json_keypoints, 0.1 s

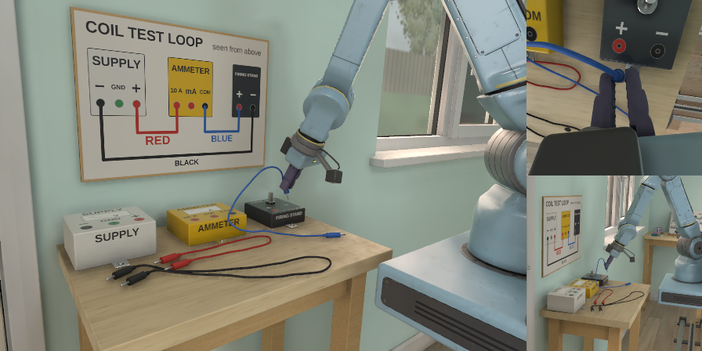R 437 196 101, 42 14 -89, 32 -95 1, 11. Camera -141 685 264, 79 -58 -19, -59 -81 4
{"arm": {"points": [386.1, 179.0, 208.0, 432.0, 210.3, 100.6, 441.9, 181.3, 100.7]}}

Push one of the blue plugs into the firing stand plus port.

{"arm": {"points": [381.9, 183.3, 203.2, 441.1, 206.9, 101.0, 445.7, 187.4, 101.2]}}
